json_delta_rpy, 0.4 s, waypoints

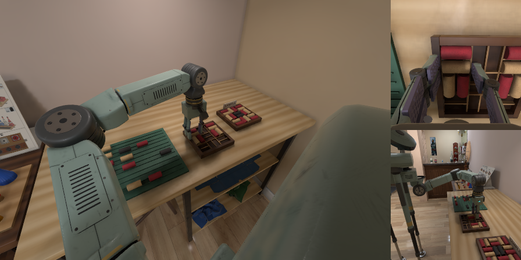R 578 -401 42, 0 0 -100, -25 -97 0, 49. Base. Camera 217 -59 473, 55 -53 -65, -70 -72 0

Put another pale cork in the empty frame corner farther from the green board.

{"arm": {"position": {"x": 0.8, "y": 3.7, "z": 17.5}, "rotation": {"roll": 0.0, "pitch": 0.1, "yaw": -0.1}, "grip": 0.45}, "base": {"forward": 0.0, "left": 0.3, "turn_left": 0.0}}
